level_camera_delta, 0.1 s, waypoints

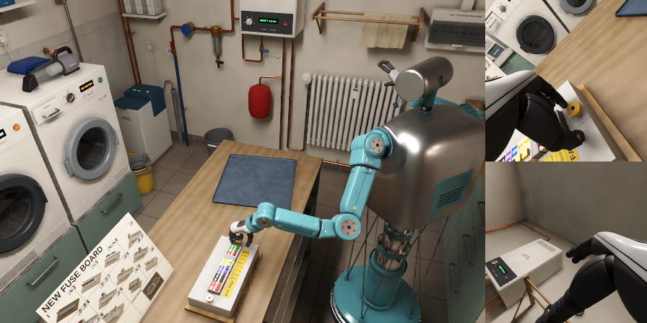R 692 719 1731, -29 22 93, -39 -91 9, 96, tips 15 -12 123, 21 106 124, 4 106 125. L -38 1076 957, 0 100 0, 94 0 -35, 26, tips 15 -20 124, 13 -82 126, 5 -40 64. Base. Camera 2014, -2 58 81, 100 3 0

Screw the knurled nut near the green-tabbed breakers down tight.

R500500500499499500500t500500500i500500500m500500500 L507500514500498500499t501500500i500500500m500500500 B500500500
